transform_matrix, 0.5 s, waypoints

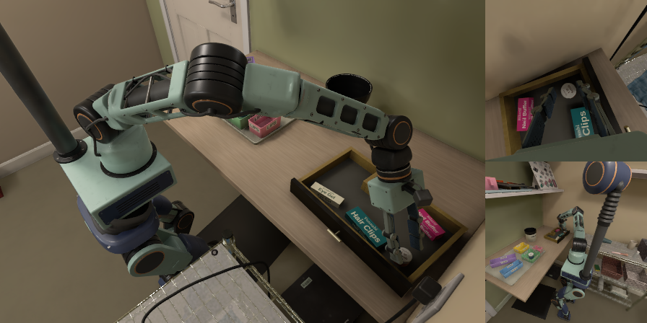R 377 -619 56, -10 -50 -86, -98 20 0, 51. Base. Camera -81 -650 712, 41 54 -73, 75 -65 -7
matrix: -0.175 -0.979 -0.104 0.377 -0.844 0.203 -0.496 -0.619 0.507 0.001 -0.862 0.056; gripper: 0.051
base: 0.000 0.000 0.000

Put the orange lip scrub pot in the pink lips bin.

matrix: -0.175 -0.979 -0.102 0.377 -0.844 0.203 -0.496 -0.619 0.506 -0.001 -0.862 0.042
